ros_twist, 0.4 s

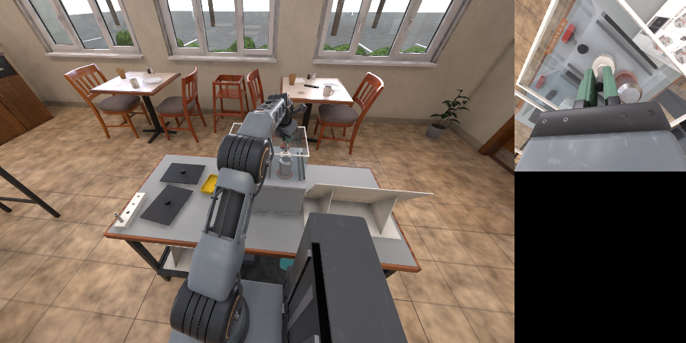R -97 -622 1081, -26 -32 -91, -77 64 0, 13. Base. Head -83 43. Camera -50 84 1529, 9 -73 -68, -99 -12 0

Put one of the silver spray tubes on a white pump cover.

twist: {linear: {x: 0.001, y: 0.001, z: -0.056}, angular: {x: 0.00, y: 0.00, z: 0.00}}
gripper: {position: 0.000}
cmd_vel: {linear: {x: 0.000, y: 0.000}, angular: {z: 0.000}}
head: {pan: 0.00, tilt: 0.00}
